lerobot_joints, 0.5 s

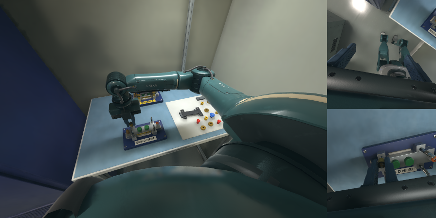R joints 75 31 -79 104 -102 96 -92, 432 -94 74, 0 0 -100, -29 -96 0, 16. L joints 148 55 -109 121 -48 100 -116, 300 217 337, 0 0 -100, 0 -100 0, 110. Torso joints 451. Base. Head -34 46. Camera 96 -46 476, 58 -40 -71, -57 -82 0
{"right_j1.pos": 75.2, "right_j2.pos": 30.8, "right_j3.pos": -79.3, "right_j4.pos": 104.0, "right_j5.pos": -101.5, "right_j6.pos": 96.0, "right_j7.pos": -91.5, "right_grip.pos": 14, "left_j1.pos": 148.0, "left_j2.pos": 55.4, "left_j3.pos": -109.2, "left_j4.pos": 121.0, "left_j5.pos": -47.7, "left_j6.pos": 99.6, "left_j7.pos": -116.2, "left_grip.pos": 100, "t1.pos": 450.8, "forward.pos": 0.0, "left.pos": 0.0, "turn_left.pos": 0.0, "pan.pos": -34.4, "tilt.pos": 45.5}

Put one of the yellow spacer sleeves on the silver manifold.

{"right_j1.pos": 75.2, "right_j2.pos": 30.4, "right_j3.pos": -79.4, "right_j4.pos": 103.9, "right_j5.pos": -101.6, "right_j6.pos": 96.0, "right_j7.pos": -91.2, "right_grip.pos": 0, "left_j1.pos": 148.0, "left_j2.pos": 55.5, "left_j3.pos": -109.2, "left_j4.pos": 121.1, "left_j5.pos": -47.8, "left_j6.pos": 99.6, "left_j7.pos": -116.2, "left_grip.pos": 100, "t1.pos": 450.8, "forward.pos": 0.0, "left.pos": 0.0, "turn_left.pos": 0.0, "pan.pos": -34.3, "tilt.pos": 45.5}
